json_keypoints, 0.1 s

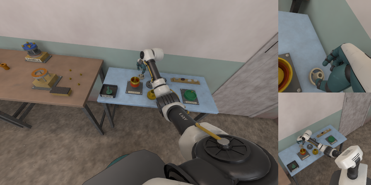R 660 -407 96, -1 1 -100, 99 10 0, 21, tips 15 22 124, 15 71 125, 7 44 74, -10 40 66, -21 39 60. Base. Head -30 45. Camera 137 -45 655, 49 -35 -80, -49 -87 8
{"arm": {"points": [660.4, -408.5, 216.4, 639.6, -409.4, 96.5, 679.9, -405.3, 96.3], "thumb": [15.1, 22.0, 124.0], "index": [15.4, 71.3, 125.2], "middle": [6.6, 43.7, 73.9], "ring": [-9.8, 40.3, 66.1], "little": [-21.0, 38.8, 59.8]}, "base": [0.0, 0.0, 0.000], "head": [-0.525, 0.787]}

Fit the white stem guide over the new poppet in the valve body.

{"arm": {"points": [674.6, -426.6, 197.3, 653.9, -427.1, 77.3, 694.5, -426.3, 77.2], "thumb": [15.2, 21.9, 124.0], "index": [15.3, 71.4, 125.2], "middle": [6.5, 43.7, 73.5], "ring": [-9.8, 40.4, 66.1], "little": [-20.8, 38.7, 59.9]}, "base": [0.1, 0.0, 0.000]}
